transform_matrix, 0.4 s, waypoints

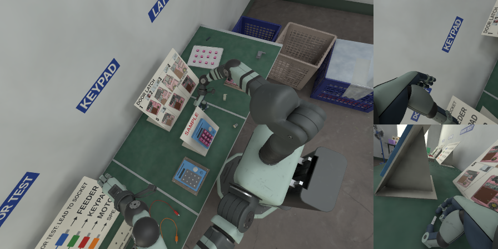R 465 -219 -1, -49 28 -82, 50 87 0, 18, tips 14 18 90, 14 60 91, 6 37 63, -9 33 56. L 494 345 432, 49 16 -86, -86 21 -46, 81, tips 13 10 103, 18 -89 104, 3 -89 105, -11 -90 102. Base. Camera 127 189 1093, 33 -24 -91, -86 -48 -19
right matrix: -0.716 0.496 -0.490 0.465 0.407 0.868 0.284 -0.219 0.567 0.004 -0.824 -0.001; gripper: 0.018; thumb: 0.014 0.018 0.090; index: 0.014 0.060 0.091; middle: 0.006 0.037 0.063; ring: -0.009 0.033 0.056
left matrix: -0.108 -0.863 0.494 0.494 -0.965 0.210 0.158 0.345 -0.240 -0.459 -0.855 0.432; gripper: 0.081; thumb: 0.013 0.010 0.103; index: 0.018 -0.089 0.104; middle: 0.003 -0.089 0.105; ring: -0.011 -0.090 0.102
base: 0.000 0.000 0.000

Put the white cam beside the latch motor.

right matrix: -0.716 0.496 -0.491 0.465 0.406 0.868 0.285 -0.219 0.567 0.005 -0.823 0.000; gripper: 0.014; thumb: 0.014 0.022 0.090; index: 0.014 0.056 0.091; middle: 0.006 0.036 0.062; ring: -0.009 0.034 0.055
left matrix: -0.108 -0.863 0.493 0.494 -0.965 0.210 0.158 0.344 -0.240 -0.458 -0.856 0.432
